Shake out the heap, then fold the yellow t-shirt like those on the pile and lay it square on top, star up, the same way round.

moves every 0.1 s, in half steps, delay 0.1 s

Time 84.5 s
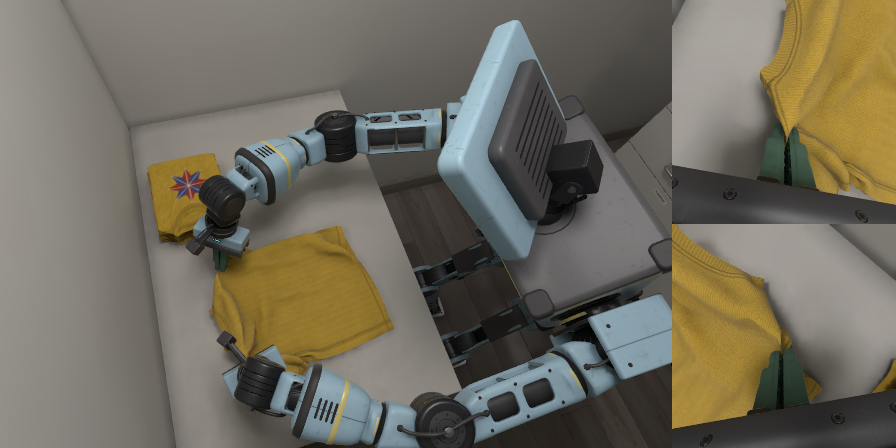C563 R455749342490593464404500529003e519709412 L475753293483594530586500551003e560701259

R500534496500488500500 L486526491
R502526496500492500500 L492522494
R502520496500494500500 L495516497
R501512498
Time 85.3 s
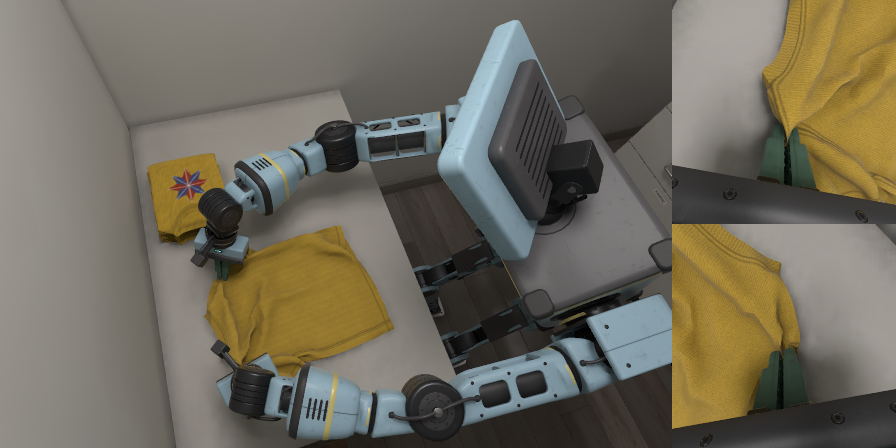C563 R455759340493593463402501519003e520713408 L471760291482594530586500551003e558703266

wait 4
R500500500500500500540 L500500500500500500540
R500500500500500500540 L500500500500500500540
R500502500500500500540 L500500500500500500540
R500502500500500500528 L500500500500500500529
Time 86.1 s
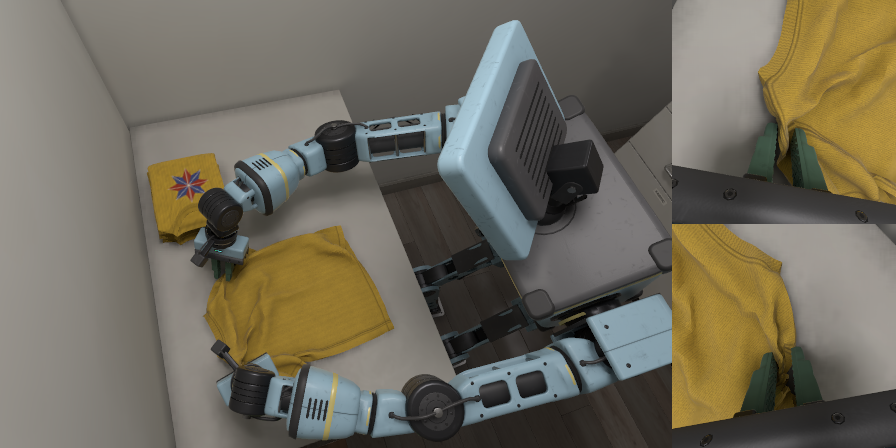C563 R455759340493593463402501519025e520713408 L471760291482594530586500551024e558703266

R500500500
hold
hold
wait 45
R499496502 L500496500
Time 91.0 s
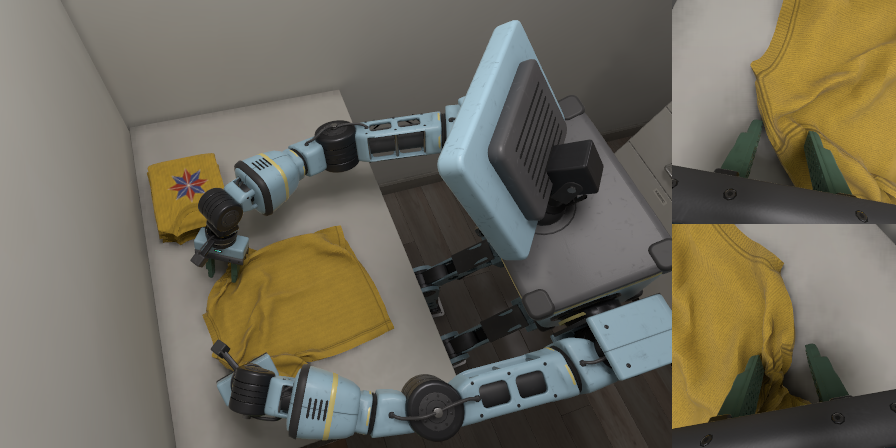C563 R455759340493593463402501519046e520713408 L471760291482594530586500551046e558703266

R499480506 L504480495
R501460512 L509460491
R507444517502502501500e493474528 L515444487498498499500e510470460
R513438524503504499500 L524438483497494496500
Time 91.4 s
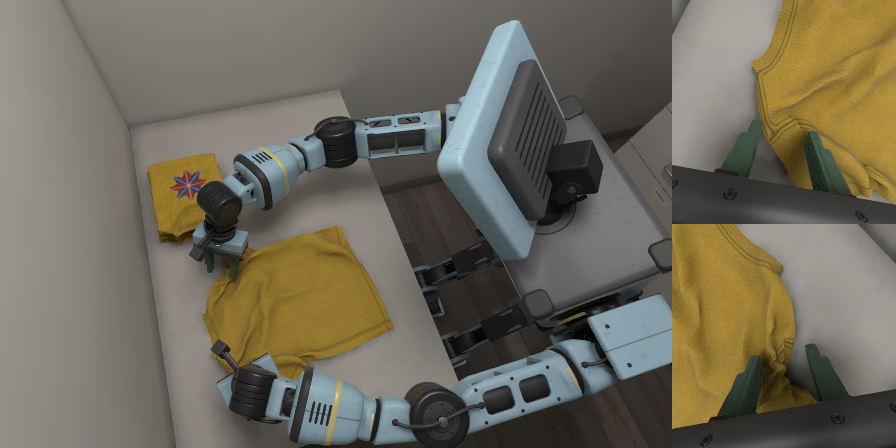C563 R455753342493593464402500520046e520711410 L473754289482594529586500552046e559702263

R524436534506508496500 L538436480495488496500
R536438541511512496500 L552438483494484495500
R548440547512512497500 L564442486492482494500
R557446553513512495500 L574446489491482491500e539468437
